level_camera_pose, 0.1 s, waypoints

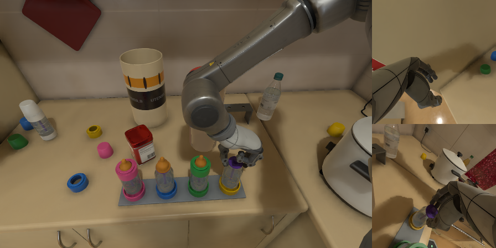R 139 408 299, 0 100 0, 100 0 5, 36, tips 14 23 134, 26 76 136, 7 76 136, -11 45 62. L -589 263 246, 0 100 0, 100 0 -4, 46, tips 13 -19 134, 26 -81 135, 7 -81 135, -11 -44 71. Base. Head -13 42. Camera 546, 0 67 74, 100 0 0
R535602325500600500600500505036t500500500i500500500m500500500r500500500 L353566312500600500600500496046t500500500i500500500m500500500r500500500 B500500500 E500500

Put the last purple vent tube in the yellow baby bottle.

R535600325500600501600500505042t500496500i500504500m500504500r500499501 L353566312500600500600500495045m500500499r500500498 E501500
